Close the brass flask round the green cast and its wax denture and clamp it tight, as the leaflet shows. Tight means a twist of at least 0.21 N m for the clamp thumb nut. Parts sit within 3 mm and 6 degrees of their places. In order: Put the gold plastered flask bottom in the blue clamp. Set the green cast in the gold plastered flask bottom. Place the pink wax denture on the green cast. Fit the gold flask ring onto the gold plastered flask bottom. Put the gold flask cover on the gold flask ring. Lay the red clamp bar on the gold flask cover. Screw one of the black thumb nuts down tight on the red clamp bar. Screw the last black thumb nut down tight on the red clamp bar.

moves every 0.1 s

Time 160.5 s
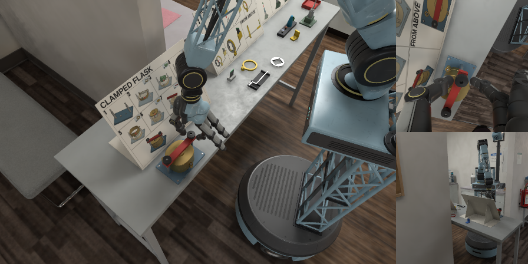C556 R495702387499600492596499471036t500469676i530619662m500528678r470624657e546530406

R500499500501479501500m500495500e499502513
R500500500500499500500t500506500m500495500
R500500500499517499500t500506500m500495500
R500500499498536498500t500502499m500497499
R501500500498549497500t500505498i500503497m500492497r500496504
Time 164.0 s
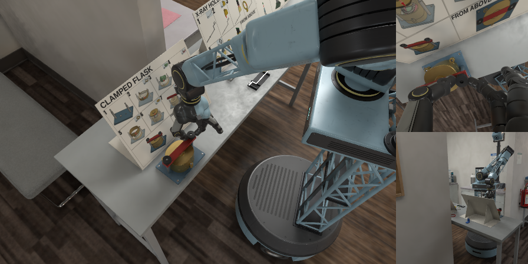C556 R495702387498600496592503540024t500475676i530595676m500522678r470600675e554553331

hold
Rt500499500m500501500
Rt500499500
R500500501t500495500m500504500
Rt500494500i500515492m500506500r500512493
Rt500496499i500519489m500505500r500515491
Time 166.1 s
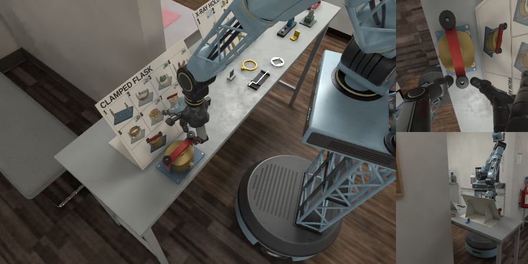C556 R494703387492600498436496577037t500469675i530625657m500529678r470621660e553536355

R501499501502456502500
R501500500502456502500r500505496
R500500500502455503500e496492531
R500500501502454503500
R500500500502453502500r500501499
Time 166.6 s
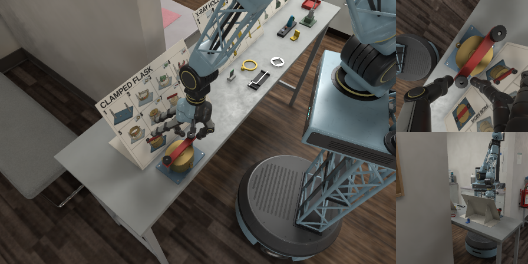C556 R494702387490599495401490502037t500469675i530625657m500529678r470625657e551531372

R500500500502452502500
R500499500502450503500e496496531
R501499501502448503500
R501500500502447503500
R500500500502446503500
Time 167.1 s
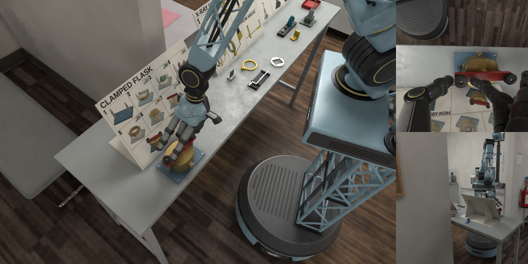C556 R494702387492599491443488419037t500469675i530625657m500529678r470625656e549529389

R500500501502445503500e496500523
R500500501503445503500
R500500500503446503500
R500500500502446503500
R500500501502446503500
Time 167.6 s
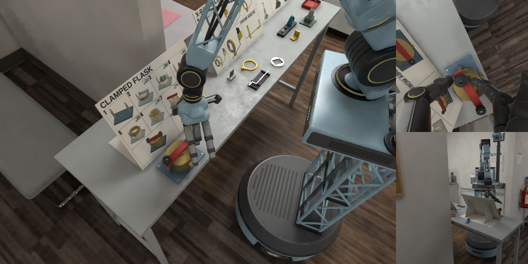C556 R494702387496599490542493410037t500469675i530625657m500529678r470625656e547530401

R500500501503446503500
R500499499503446503500e498502515
R500499499502451503500t500502500m500498500
R500500500501466502500t500505500m500494500
R499500501500484501500t500508500m500491500e499502511
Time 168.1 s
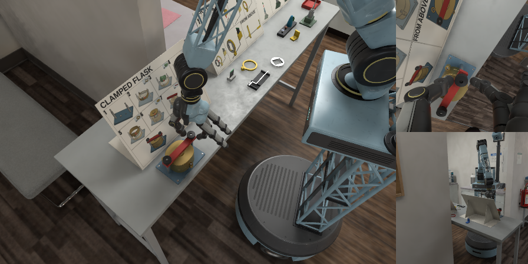C556 R495702387499600493598500478034t500470675i530625657m500527678r470625656e546531409

R500500500500505500500t500504500m500496500
R501500500499524499500t500504500m500495500
R501500499498541498500t500500501m500498499
R500500500497551497500t500504499i500497503m500493498r500497503
R500500501497555496500t500508498i500493506m500488496r500493506
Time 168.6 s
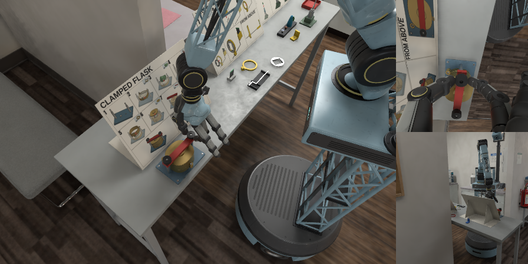C556 R494702387497600491575496434026t500473676i530625657m500522678r470625657e546530406

R500500500497555496500t500510496i500493506m500486495r500493506
R501500500497555497500t500510496i500492506m500486495r500492506
R501500500497555497500t500510497i500492506r500492506e504497477
R501500499497554496500i500492506r500492506
R501500499497554496500i500492505r500492505
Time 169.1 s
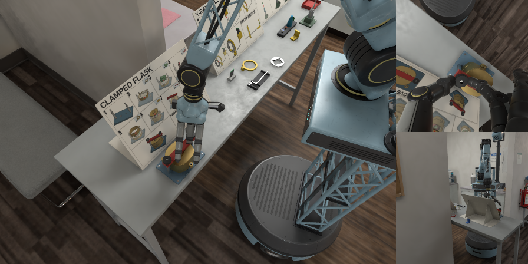C556 R494703387493599490479488403023t500474675i530613666m500521678r470613666e548529396

R501500499498555497500i500492505r500492505
R501500499498555497500i500492505r500492505
R501500498497554497500i500492505r500492505
R501500498497553497500i500492504r500492504e504503468
R501500498497552497500
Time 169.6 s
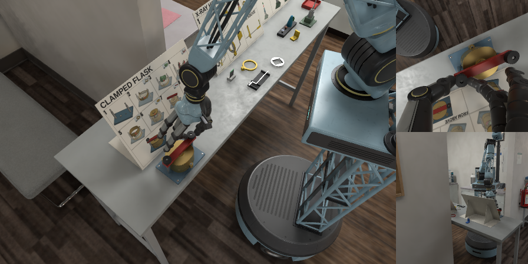C556 R494703387490599493406489469023t500475675i530601674m500521678r470601674e550530381

R501500498497550497500
R500500499498548497500i500496501r500496502e505507465
R500500498498546497500
R500500498498545497500e505510465
R500500499498544497500
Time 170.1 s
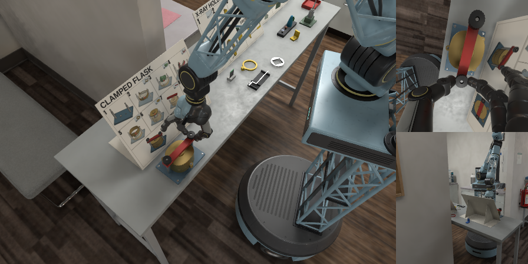C556 R494703387491600496418495557023t500475676i530595676m500521677r470595676e552534364

R500500498498543497500
R500500498498543498500e503512468
R500500499498544498500
R500500499498544497500
R500500499498543497500
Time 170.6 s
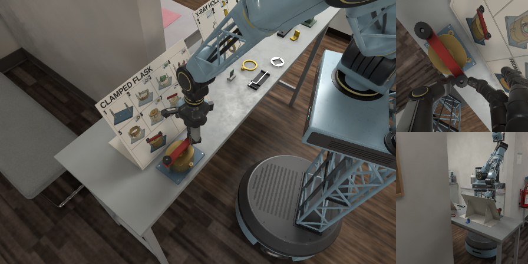C556 R495703387494600498487501599023t500475676i530594676m500521677r470595677e553540348

R499500499498543497500e502516474
R500500499498544497500
R500500499497544497500e501516479
R500500500497544498500
R500500500498543498500
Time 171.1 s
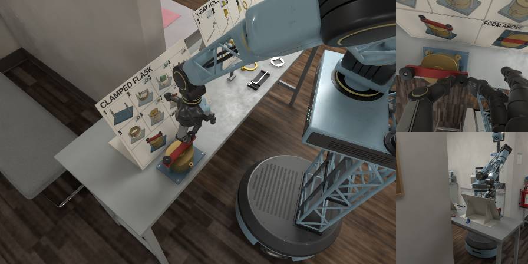C556 R495703387497600497565504576023t500475676i530594676m500521677r470595677e554549336

R500500500498540497500t500506498m500491498e499514485
R500500500498531498500t500502500m500498500
R500500500499520499500t500499500m500501500
R500500500499509500500
Rm500501500
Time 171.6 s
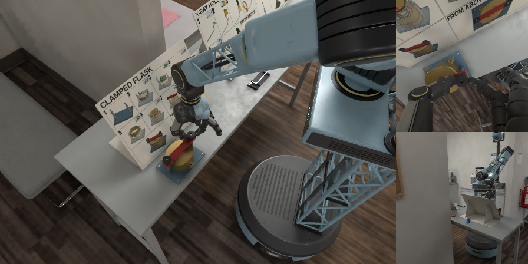C556 R494703387498600496593503536026t500473676i530594676m500523678r470595677e554553331

Rt500499500
Rt500496500i500502499m500503500r500502499
Rt500494500i500513494m500506500r500513493
Rt500496500i500520489m500506500r500518490
R500500500501494500500m500503500r500519489
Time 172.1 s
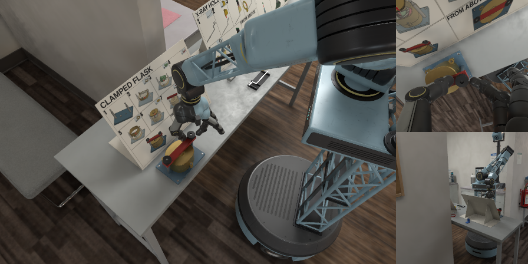C556 R494703387498600495593503537037t500469676i530609669m500529678r470608670e553553331

R500500500501485501500i500516489r500516489
R500500500501474502500i500512491r500512491e500493507
R501499501502464502500i500509493
R501500501502459502500i500505496r500505496
R500500500502457502500r500503497e500487516
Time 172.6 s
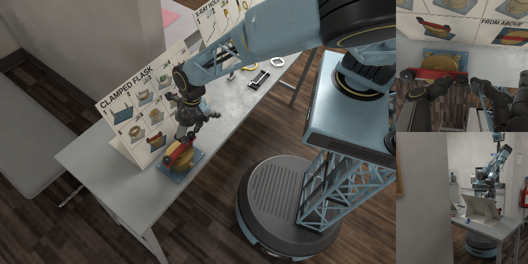C556 R494703387497600497555504583037t500469676i530624658m500529678r470623658e554548336

R500500501502457503500i500501499
R500499500502458503500r500502498e500486519
R500499500502458503500r500504496
R500500500502458502500i500501499
R501500500502458502500e498487523
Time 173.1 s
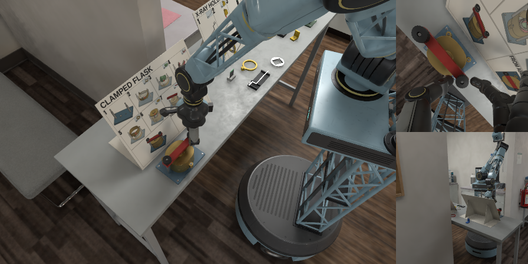C556 R494703387494600498478500597037t500469676i530624657m500529678r470622660e553541347

R501499500502458503500
R500499500502458503500
R500500501502457502500e497489527
R500500500502457502500
R500500500502457503500
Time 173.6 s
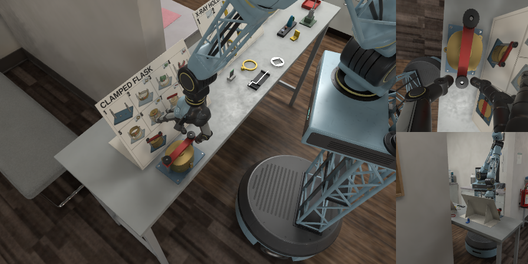C556 R494703387491600497414494550037t500469676i530625657m500529678r470622660e552534362

R500499501502456503500e496490531
R501499501502455502500
R501500499502453502500
R500500500502452503500e495495532
R500500501502450503500
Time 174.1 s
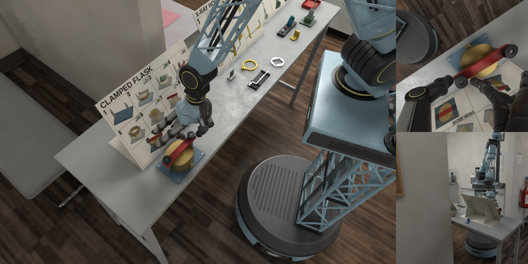C556 R494703387490599493407488464037t500469676i530625657m500529678r470622660e550530378

R500499500502449503500
R500499500502449503500
R500500501502450503500e497500525
R500500501502450503500
R500500500502450503500
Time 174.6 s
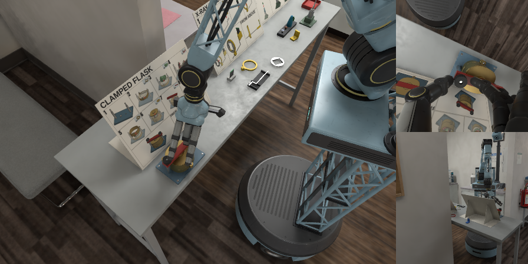C556 R494703387493599490478489403037t500469676i530625657m500529678r470622660e548529393

R500500501502450503500
R500500500503449503500
R500500500503449503500e497502515
R501500500503450503500
R501500500502450502500
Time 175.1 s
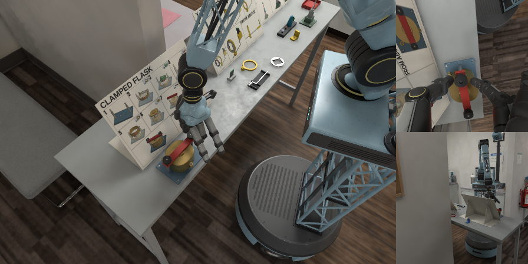C556 R495703387497600491568495427037t500469676i530625657m500529678r470622660e547530404

R500500501502450503500
R499500501502453503500t500503499m500498500r500503497e498502513
R500499500502465502500t500506499m500496500
R500499499501480501500t500506500m500496500e499502509
R500500500500501500500m500496500e499501508
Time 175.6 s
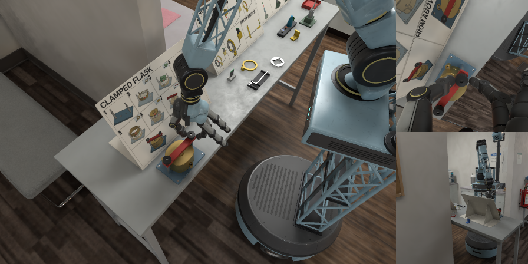C556 R494703387499600493598500482029t500473676i530625657m500526678r470621660e546531411

R500500501499520499500t500501500m500496500
R501500499498538498500t500499500m500496500
R500500499497550497500m500496500
R500500500497554497500t500505499i500499501m500496499r500503497
R501500501497555496500t500510497i500493506m500492497r500499500
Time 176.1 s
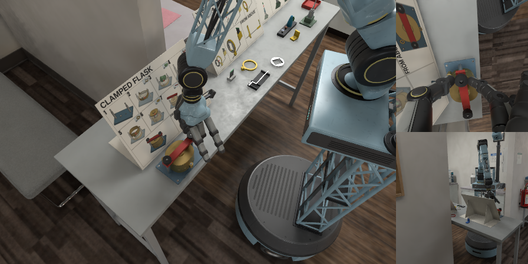C556 R494703387496599490554494416025t500473676i530624657m500521678r470620661e546530407

R501500500497555496500t500513496m500488495r500495504e503497478
R501500500497555497500i500493506r500493505
R501500499498555497500i500492506m500488496r500494504
R501500499498554496500i500492506r500497502
R501500499497554496500i500492506r500499500
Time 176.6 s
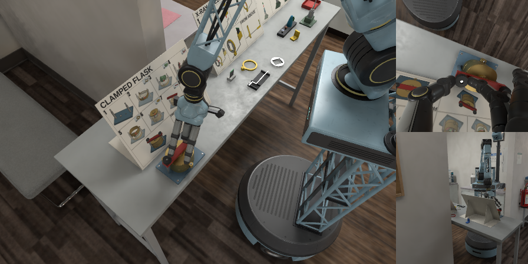C556 R494703387493599491454488412023t500475675i530612667m500521677r470606672e548529395

R501500499497555497500t500510497i500492505
R501500499497555497500i500492505e504501469
R501500498497554497500
R500500498497552497500i500494503m500487495
R500500498498550497500
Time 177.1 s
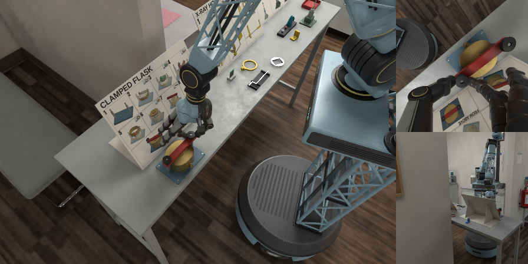C556 R494703388490599494401490494023t500475675i530602673m500521677r470602674e549530380

R500500498498548497500i500496502
R500500498498546497500i500495502e505508464
R500500499498545497500
R500499498498544497500
R500500498498544498500i500497501r500506496
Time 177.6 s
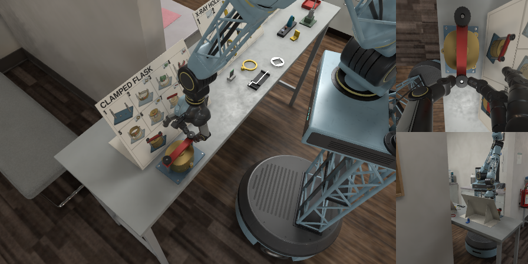C556 R494703387492600497431496573023t500475676i530596675m500521677r470602674e552534362

R500500499498544498500e504513467
R500499499498544497500
R499500499498543497500
R500500499498543497500
R500500499498544497500e502515474
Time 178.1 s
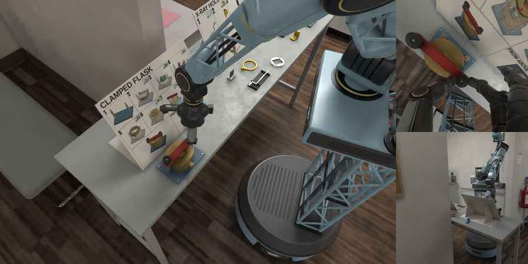C556 R494703387495600498508502600023t500476676i530594676m500521677r470603673e553541346

R500500500498544497500e501516475
R500500500497544498500
R500500500497544498500e500514481
R500499500498544497500
R500499499498542497500t500508497m500491497r500504498
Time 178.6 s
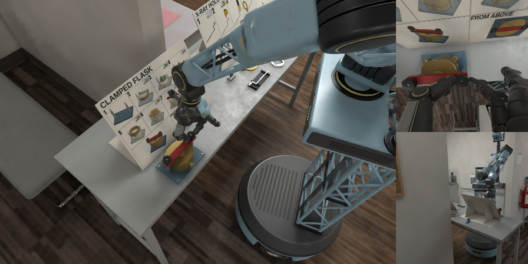C556 R494703387498600497579503561023t500475676i530594676m500521677r470603673e553550335

R500500500498533498500t500503499m500497499r500501499e500510490
R500500500499522499500t500499500m500499500r500500499
R500499500499511500500m500501500r500499501
Rt500499500r500496503
Rt500499500m500501500r500498502
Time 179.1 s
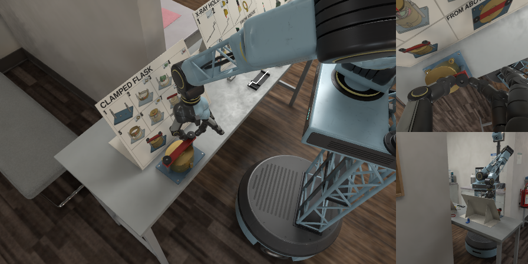C556 R494703387498600495593503536026t500474676i530594676m500524677r470603674e553553332

Rt500496500i500504498m500503500r500502499
Rt500494500m500504500
Rt500496500
R501500501500498500500i500513493r500510493
R501500500501490501500i500519489r500508495
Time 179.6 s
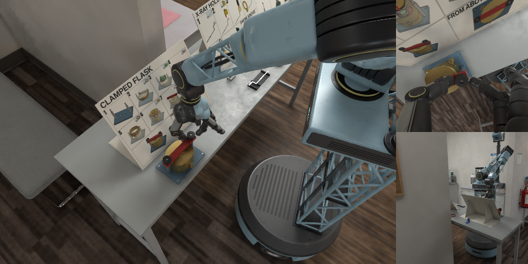C556 R495703387498600495592503539035t500469676i530603672m500527677r470608670e553552332

R500500500501481501500i500519488m500501501r500513490
R500500501502469502500i500515489r500509493e500493507
R500500501502460502500i500510492r500508493
R500500499502457503500m500501500r500508493
R500499500502457503500i500504497r500507494e501486517
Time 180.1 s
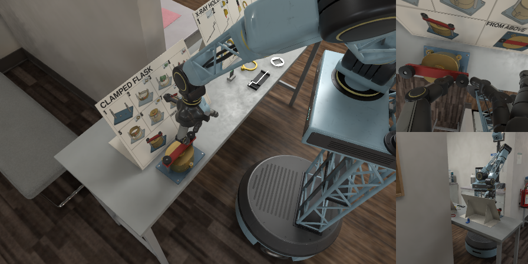C556 R494703387496600497548504587036t500469676i530623658m500529678r470621660e553547338

R500499501502457503500
R501500500502457502500
R500500500502458502500
R500500500502458503500e499487521
R500499500502458503500
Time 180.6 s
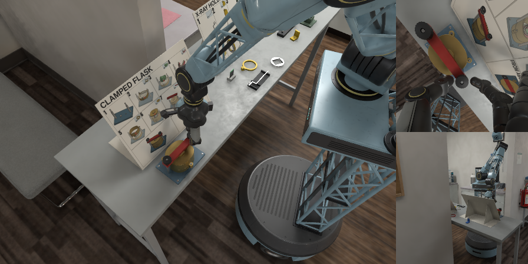C556 R494703387493600498470500595037t500469676i530625657m500529678r470625657e553540349

R501499500502457503500
R500499501502457503500
R500500501502456502500
R500500500502456502500e496491528
R500500500502456503500
